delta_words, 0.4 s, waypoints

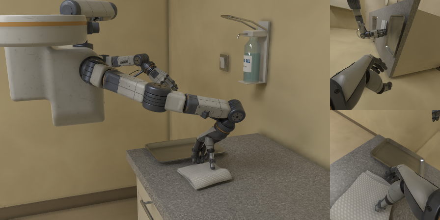R 123 500 1162, -20 95 -25, -47 13 87, 81, tips 11 -12 123, 21 86 125, 4 83 125, -13 81 121, -28 84 110. L 21 362 1644, 66 74 12, -18 0 98, 41, tips 15 -19 124, 21 -75 125, 4 -75 126, -12 -75 122, -27 -77 109. Camera 532, 0 26 97, 100 1 0

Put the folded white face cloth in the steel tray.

R right 1 down 14 open 1t500500500i500500500m500500500r500500500l500500500 L right 0 close 1t500501500i500499500l500500500
